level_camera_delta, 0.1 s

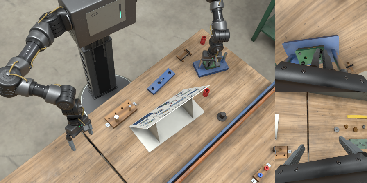R -251 1408 508, 12 91 -40, -58 -26 -77, 110. L 458 1611 1078, 0 100 0, -100 0 6, 11. Base. Camera 1679, 1 88 48, 100 -1 0

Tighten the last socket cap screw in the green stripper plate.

R501500500 L501500501500502500513 B500500500
